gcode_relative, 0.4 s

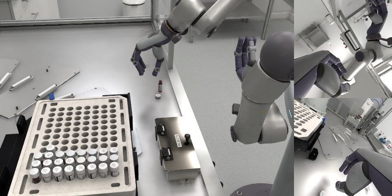R 627 133 98, 0 0 -100, 100 1 0, 28, tips 16 29 137, 24 73 138, 6 74 138, -14 75 134. L 332 162 251, 17 -29 94, -32 89 33, 27, tips 16 -30 136, 24 -74 138, 5 -74 138, -14 -75 134. Camera 402 1014 617, 21 -80 -57, -97 -25 0

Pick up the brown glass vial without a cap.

T1 G91 G1 X-31.8 Y-27.6 Z-18.4 A0.2 B-0.6 C-6.8 S27.8
T2 G91 G1 X0.0 Y0.0 Z0.0 A0.0 B0.0 C0.0 S27.7
